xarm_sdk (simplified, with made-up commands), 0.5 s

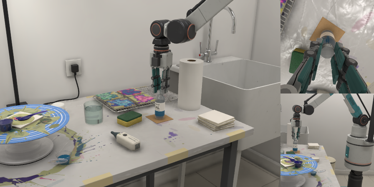R 680 174 139, 0 0 -100, -94 -33 0, 25. Camera -336 911 534, 80 -50 -32, -53 -85 0
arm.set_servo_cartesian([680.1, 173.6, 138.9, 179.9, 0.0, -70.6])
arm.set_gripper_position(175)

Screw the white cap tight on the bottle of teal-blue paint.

arm.set_servo_cartesian([680.1, 173.5, 143.3, 179.8, 0.0, -71.1])
arm.set_gripper_position(268)
